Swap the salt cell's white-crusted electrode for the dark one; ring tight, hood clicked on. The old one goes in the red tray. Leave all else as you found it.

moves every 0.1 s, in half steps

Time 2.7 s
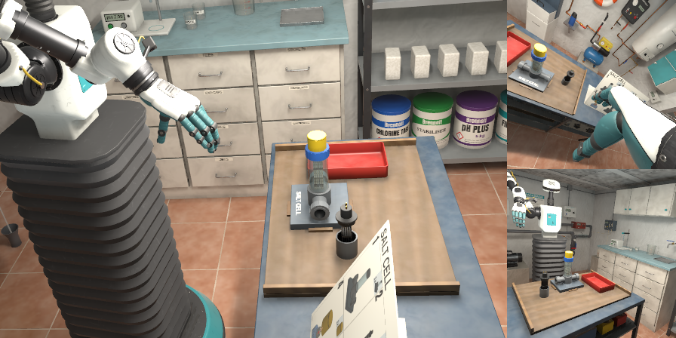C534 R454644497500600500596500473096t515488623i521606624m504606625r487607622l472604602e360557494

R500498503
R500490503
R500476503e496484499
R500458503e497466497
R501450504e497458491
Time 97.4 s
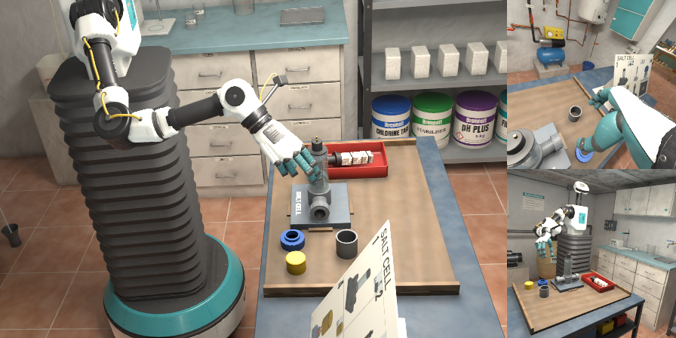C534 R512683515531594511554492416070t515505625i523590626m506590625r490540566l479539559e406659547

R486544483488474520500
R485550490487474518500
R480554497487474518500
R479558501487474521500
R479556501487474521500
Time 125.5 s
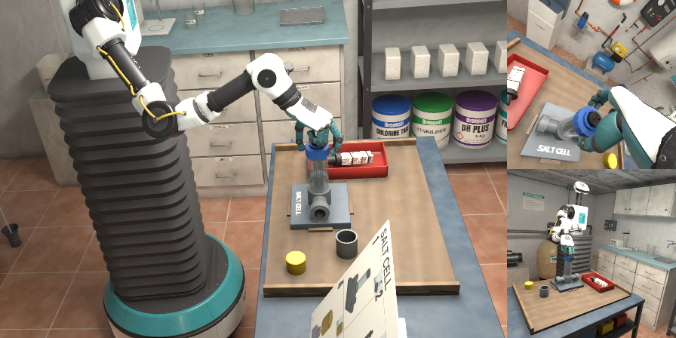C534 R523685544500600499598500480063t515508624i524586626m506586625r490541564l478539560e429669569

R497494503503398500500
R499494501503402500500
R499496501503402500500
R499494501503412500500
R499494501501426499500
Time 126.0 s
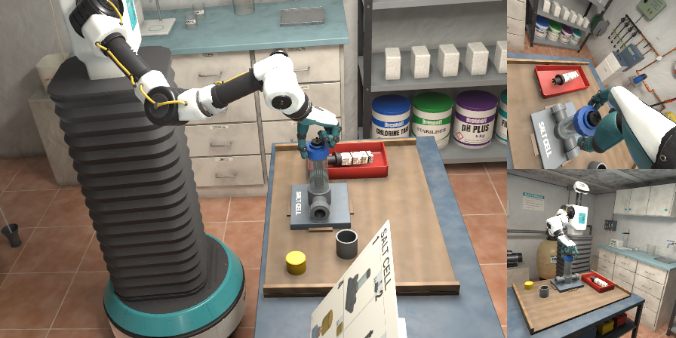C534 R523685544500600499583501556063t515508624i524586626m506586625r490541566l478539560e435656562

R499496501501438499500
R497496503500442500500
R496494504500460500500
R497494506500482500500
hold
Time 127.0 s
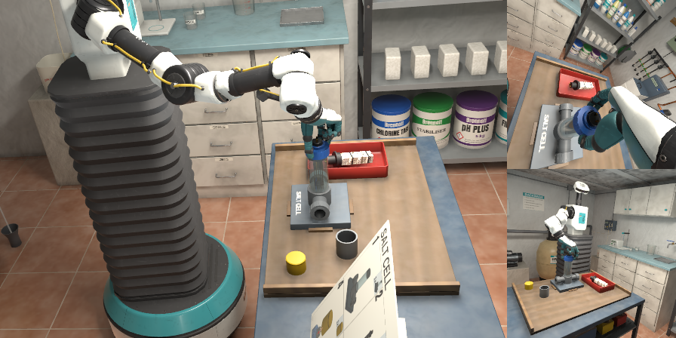C534 R523685544500600500555500584055t515511625i524580626m506582626r490541566l478539560e447644566

R497496500499526499500t500499500m500498500
R496496501500548500500t501514499i499493499m500494499r500500499l501500499
R494496503500558500500t502529495i498485498m500488497r500500497l501500497
R494496503500566500500t503539490i498479496m500482495
R497496503501578499500t504535491i498480496m500483495r500500497
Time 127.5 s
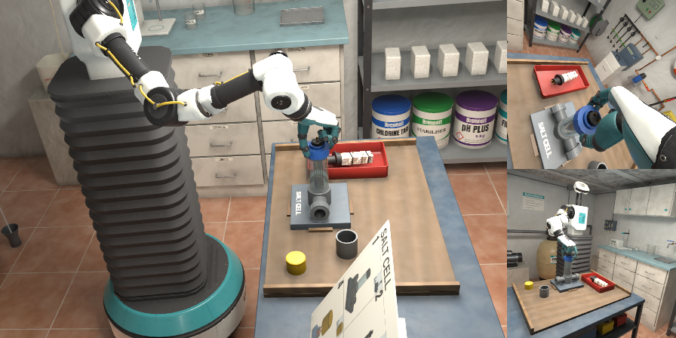C534 R523685544500600499587500549050t513515624i525580626m506579625r490541563l479539557e434657561

R499496504501590499500t504533492i497479496r500500497l501500498
R499496504500596500500t504528494i497482497m499485496l501500498
R499496504500600500500t504523495i497485497m499488497r500500497l500500498
R499496504500606500500t504518497i498488498m500491498l500500498
R500496503500610500500t503514498i498490499m500493499r500501497l500500498
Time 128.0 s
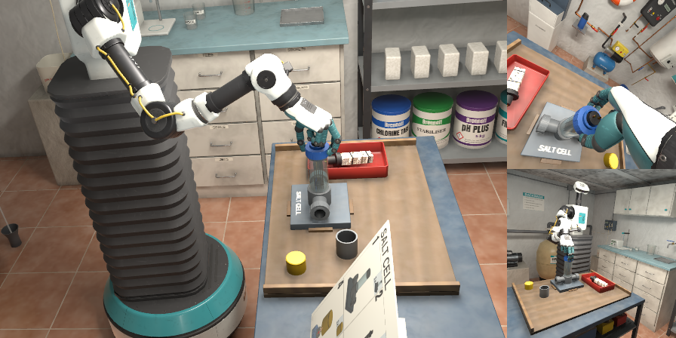C534 R523685544500600500596500470050t514514624i524579625m506579625r490540559l479540554e428669569

R500496503500612500500t503513499i499491499l500501498
R499496504500612500500m500494499l500501498
R499496504499612501500t502517498i499490499m500494499r499501498
R499496504499612501500t502520497i499489498m500492498l500501499
R499496504499606501500t503521497r499501499l500501499
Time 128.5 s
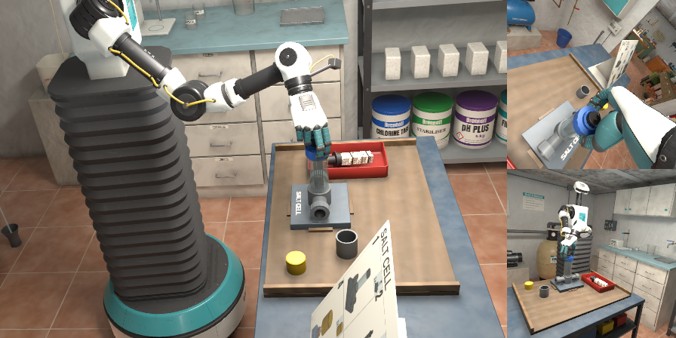C534 R523686544501600500515500401050t513513624i525578625m506578625r490542556l478541552e444668589

R499496504499600501500r500501499
R499496504500582503500
R499494504500548503500
Rt505521497i498489499
Rm501491498
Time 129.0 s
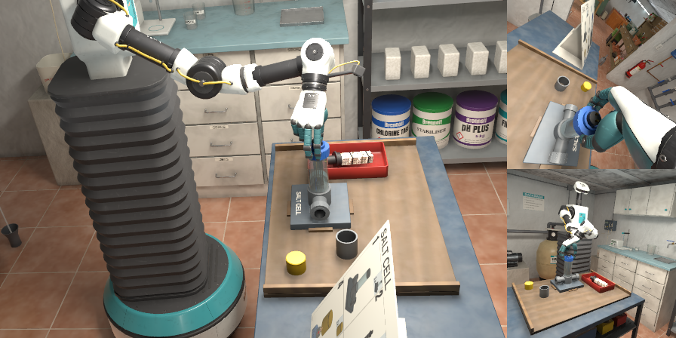C534 R523686544500600499468500405050t513513624i524578625m505578625r490543556l478541551e456655595

R499494504500500500500
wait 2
R500496503t503513499i499493499m500495499
R500496503501496501500t501503500i500498500m500499500
R500496503501490501500t500498500i500502500m500502500
R500496503500480500500t500497500i500504500m500504500
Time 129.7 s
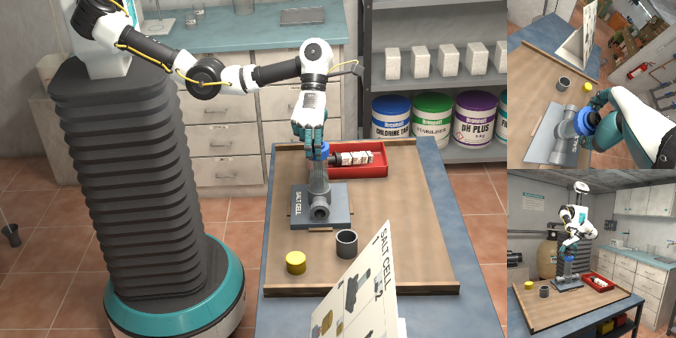C534 R523686544501600499472500404054t513511624i524580626m506580626r490543556l478541551e456656595

R499496504500452500500t501494500i500508500m500507500r500500501l500500501
R497498503501422501500i500506500m500506500r500500503l500500503
R494496503501404501500t501498500r500497505l500499503
R496494501500394500500t501501500m500501500r500498506l501498505
R497496503499388499500r500499503
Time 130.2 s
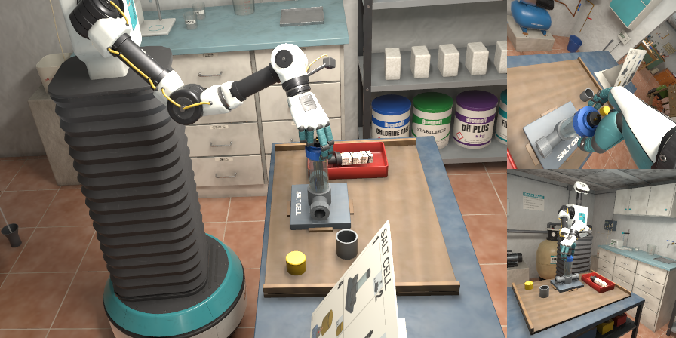C534 R523686544500600500538500408065t514507624i524586626m506586625r490540561l478540555e442669588

R497496503500388500500r500500502l500500503
R499496504500390500500r500500502l500500502
R500496503500388500500l501499502
R500496503503392500500r500500502l501499502
R497496503503396500500i500499500r500500502
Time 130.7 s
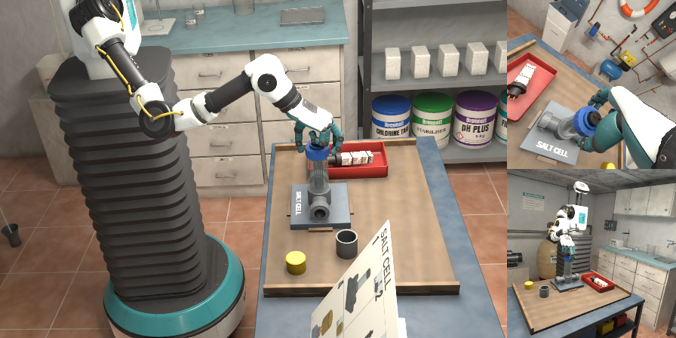C534 R523686544499600499600501493064t515507625i524586626m506586626r490540564l479539559e428668567

R499494501503402500500r500500502
R499494501503406500500
R499494501503412500500
R499496501501424499500
R499494501501434499500
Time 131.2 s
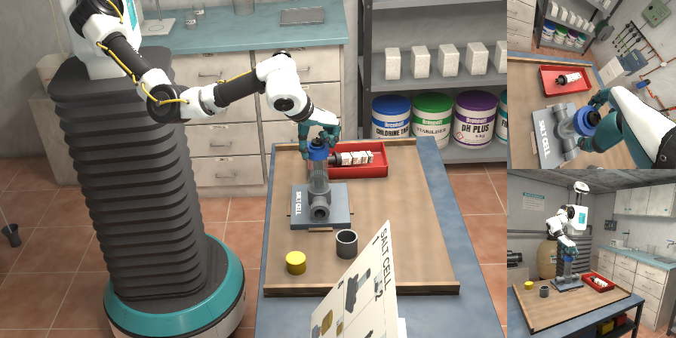C534 R523686544500600499575500566063t515507625i524586626m506586626r490540566l479539559e436655562

R497494503500440500500
R496494504500450500500
R496496504500472500500
R496496504
hold
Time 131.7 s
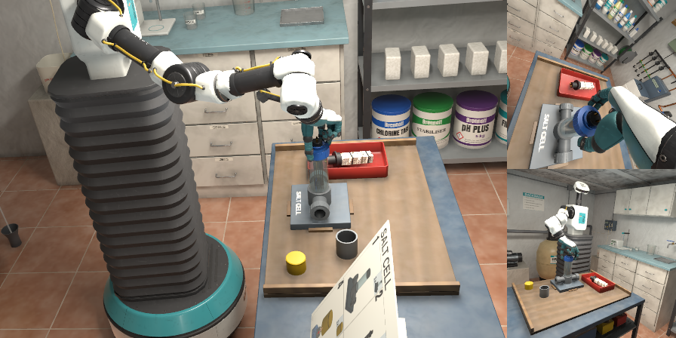C534 R523686544500600500553500585063t515507625i524586626m506586626r490540566l479539559e447644566

hold
Rt500504500i500492500m500495500
R497496503500502500500i500491500
R497496503500504500500t500504500i500496500m501495500
R497496503500508500500t500504500i499500500m501495500
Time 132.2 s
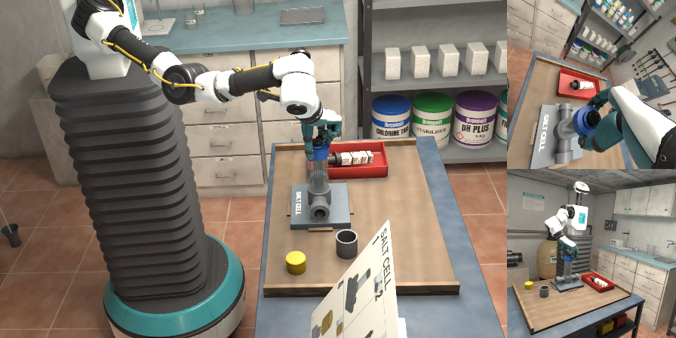C534 R523686544500600500555500583055t515511625i524580626m506581626r490540566l479539559e447644566

R496496501499526499500t501506499i499496499m500497499
R496496501500548500500t502520497i499488498m499491498r500500498l500501498
R494496503500558500500t503534492i498480496m499485495r500500497l501500497
R494496503500566500500t504536491i498479496m500483495
R496496504500578500500i498478495m500482495r500500497l501500497
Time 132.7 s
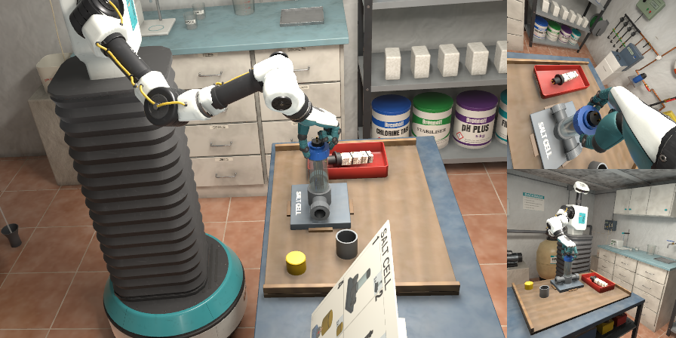C534 R523686544500600500587501548050t513514624i524579625m506579625r490540563l479539557e435657562

R497496503501590499500t504531493i498479496m500484496r500500497
R499496504500596497500t504527495i498483497m500487497l500500498
R499496504499602499500t505522496i498486498m500489498r500500497l500500498
R499496504500606500500t505517498i498489499m500492499l500500498
R499496504500610500500t505513499i498490499m500494499r500501497l500501498
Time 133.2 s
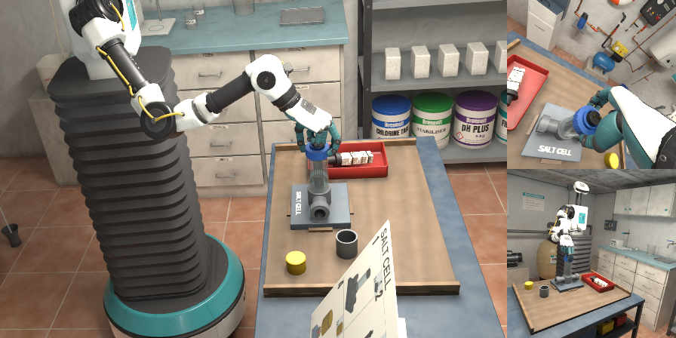C534 R523686544500600500592500460051t514513624i525579626m506579625r490540559l479540553e428669569

R499496504500612500500t504511499i498491499l500501498
R499496504499612501500t503512499i498490499
R499496504499612501500t503516498i498489498m500493498r499501499l500501499
R500496506499614501500t503521497i498487498m500491498
R500496506499608501500t503523497i499486498r500501499l500501499
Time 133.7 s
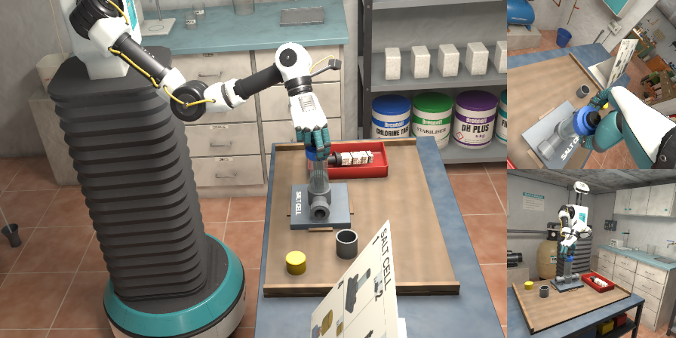C534 R523686544501600501514500401051t514512624i524578625m506578625r490541557l478541551e444668589

R500496506499598501500r500501499
R499494504499580501500t505523497r500502499
R499494504499548501500t506522497i498488498
Rt506521497
Rt506520497m500492498
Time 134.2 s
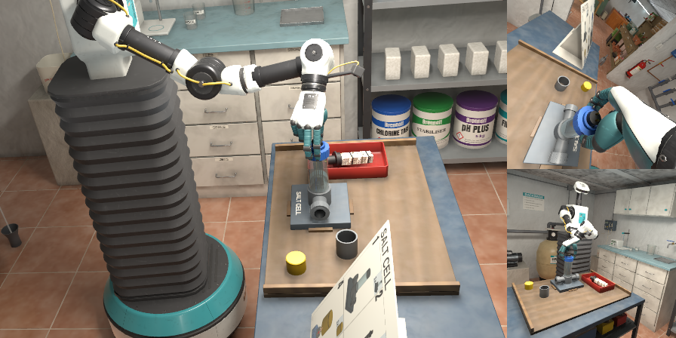C534 R523686544501600499468500405050t513513624i524578626m506578625r490543556l478542551e456655595

Rt506519497i498488498
Rt504513499i499492499m500495499
Rt500503500i500498500m500499500
R501494504501496501500t499499500i500502500m500502500
R501494504501490501500t499497500i500504500m500504500
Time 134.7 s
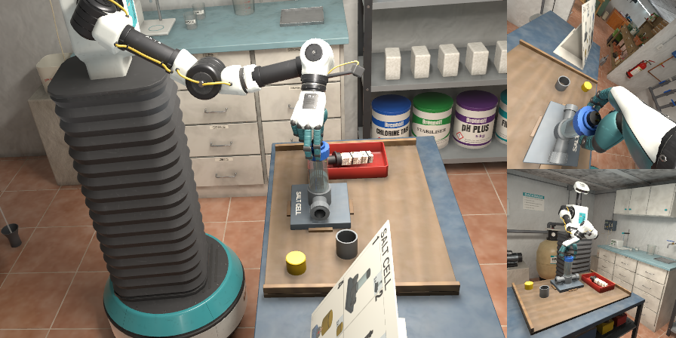C534 R523686544501600500469500405053t513511624i524579626m506579625r490543556l478542551e456655595

R500496503500476500500t500494500i500507500m500507500r500499501l500500501
R499496504500444500500t502495500m501506500r500498504l500499504
R497496503499416501500t502498500r500499503l500499503
R496496501499402501500i500501500m500501500r500499506l501498505
R496496501500394500500t501501500l500500503
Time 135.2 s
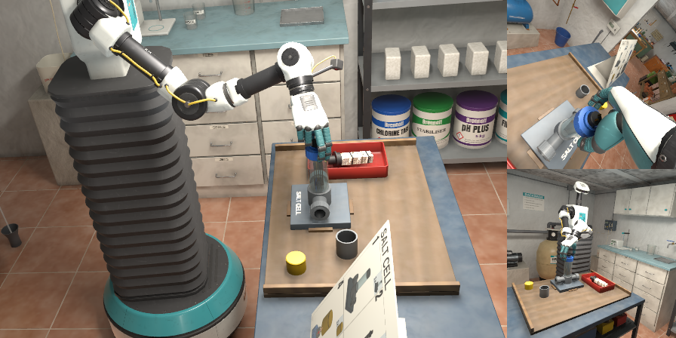C534 R523686544500600500534500406064t514507624i524586626m506586625r490541561l478540555e445668590

R496496501500390500500l500500503
R497496503500390500500r500500502l500500502
R500496503500388500500t500501500r500500502
R500494503501390499500r500500502
R499494501503394500500l501500501
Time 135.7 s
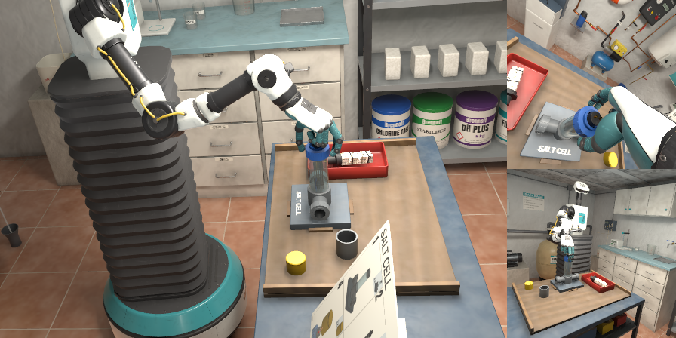C534 R523686544500600499598500478063t515508624i524586626m506586625r490541565l478540558e429670570

R497496503503398500500r500499501
R499494501503402500500r500499501
R499494501503404500500l500499501
R499494501501414499500
R499496501501428499500
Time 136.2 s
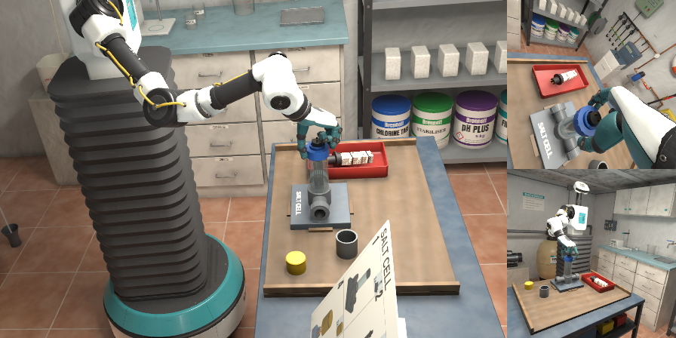C534 R523686544500600499585501553063t515508624i524586626m506586625r490540566l479539559e434657562

R499496501501436499500
R499494501500440500500
R496494504500454500500
R496494507500478500500
hold
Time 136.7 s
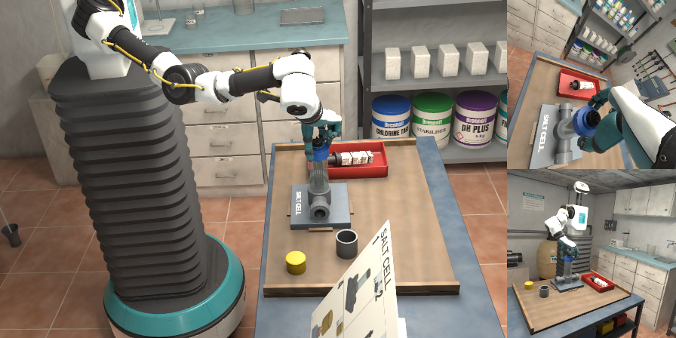C534 R523686544501600500554500584063t515508624i524586626m506586625r490540566l478539560e447644566

hold
R496496501
hold
hold
Rt500505500i500496500m500495500
hold
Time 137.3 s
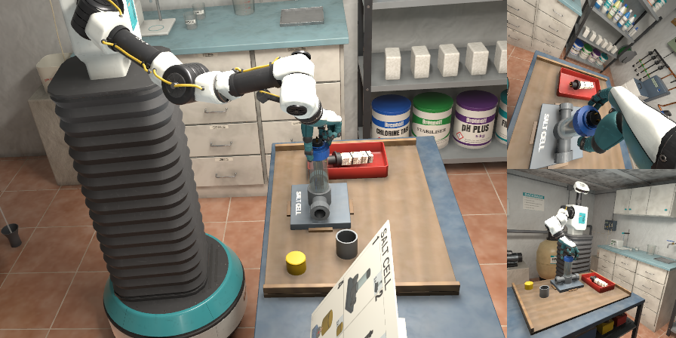C534 R523686544500600500554500584062t515509624i524586626m506585625r490540566l478539560e447644566

Rt500505500m500495500
Rt500499500i500495500m501495500
Rt500499500m501495500
Ri500495500m501500500
Rt501508499i499497499m500497499
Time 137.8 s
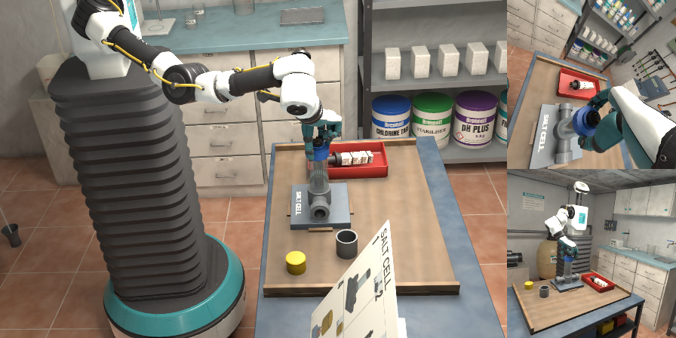C534 R524686544500600500554500584055t515510624i524579626m507580626r490540566l478539560e447644566

Rt502524497i499491499m499490498r500500498l501501498
Rt503537492i498484497m499483495r500500497
Rt503538490i498481496m499481494l501500497
Rt503539489i498478496m500479494r500500497l500500497
R496494504500502500500r500500497
R497496503500516500500r500500497l500500498
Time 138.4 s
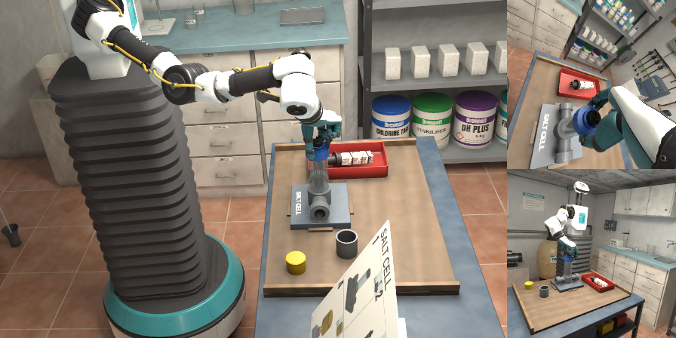C534 R523686544500600500554500584050t514514624i524579625m506578625r490540562l479540556e447644566

R496496501500540500500r500500497l501501498
R494496503500556500500
R494496503500560500500t504539489r500501497l500501498
R497496503500572500500
R497496503500586500500
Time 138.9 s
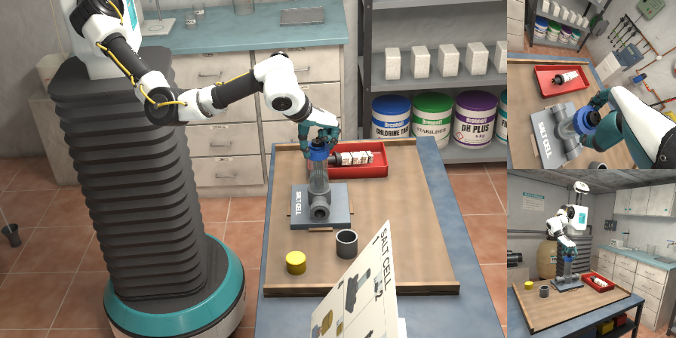C534 R523686544499600500587501548049t513514624i524578626m507578625r490540558l479541553e433658561

R496496504500594497500t506539489r499501499l500501498
R496496504500598497500
R499496504500602500500
R499496504500608500500r500501499
R499496504500612500500
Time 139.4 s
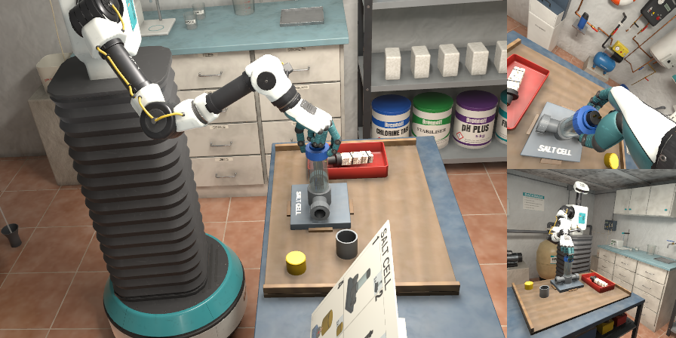C534 R523686544500600500596500470049t514514625i524579626m507578625r490541557l478542551e429670571

R499496504500612500500
R500496506499612501500
R501496504499614501500
R501496504499612501500
R501496504499604501500
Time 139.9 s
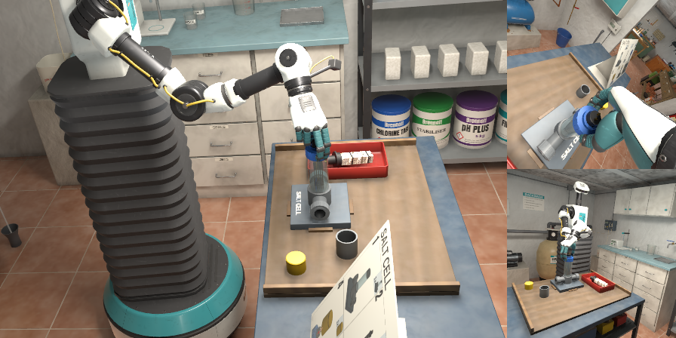C534 R523686544501600500515500401049t513514624i524578626m507578625r490542556l478542551e446666591

R500496503499594501500
R500496503499564501500t510540489i497480496r500501499
R497494503500530503500
Rt518540489i496482496m498478493
Rt519540489
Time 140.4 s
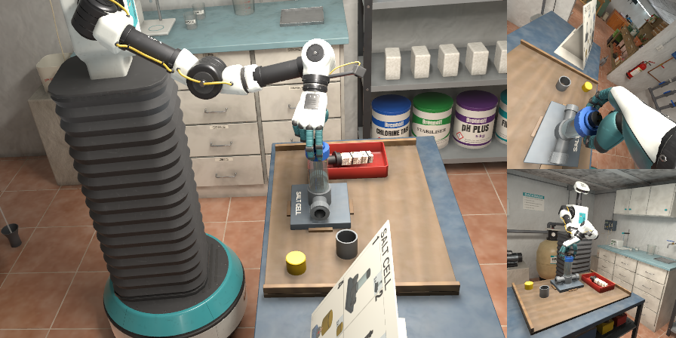C534 R524686544500600500470500405049t505514624i526577626m508579625r490543556l478542551e456655595

Rt520540488
hold
Rt520540488i496481495m498478493
hold
hold
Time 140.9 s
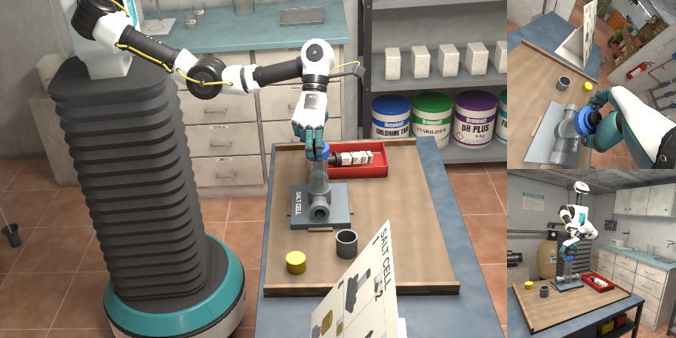C534 R523686544500600500470500404049t510514624i526577625m506579625r490543556l478542551e456655595

Rt512527495i497487498m499485497
R496494501499502499500t503506500i499497500m500496500
R496494501499496499500t499498500i500501500m501502500
R497494503500488500500t500497500i500503500m501504500
R497494503500468500500t500493500i500506500m500507500r500500501l500500501
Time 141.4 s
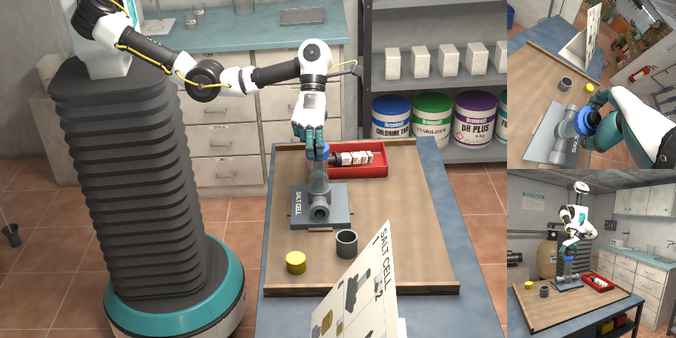C534 R523686544500600500478500402055t510511624i526580626m507582626r490543556l478542551e455657595

R497496503500450500500t503492499i498510499m500510499r500499504l500499504
R496498501500442500500t504495500i498506500m500505500r500497505l501497504
R496496501500444500500t504500500i498502500m500500499r500498506l500499504
R497496503500462500500m500497500r500499503
Rt501503500r500500502l500500502
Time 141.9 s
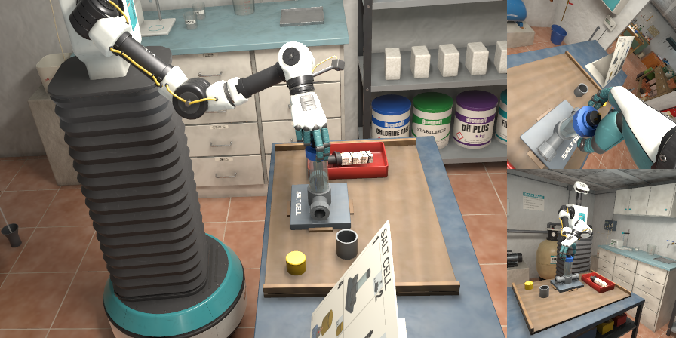C534 R523686544500600500520500402065t514506624i524586625m506587625r490540562l478540556e446667591

Rr500500502
Rl500500502
Rr500500502l500500502
Rr500500502
R497496500r500500502l501500501
Rl501500501
